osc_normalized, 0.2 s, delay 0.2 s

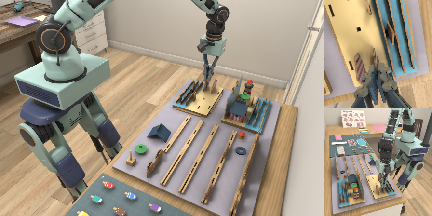R 441 408 91, -2 1 -100, -100 0 2, 2. Base. Camera 718 -564 662, -37 71 -60, 88 47 1

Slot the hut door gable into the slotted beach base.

[0.000, 0.002, 0.003, 0.000, 0.000, 0.000, 1.00, 0.000, 0.000, 0.000]
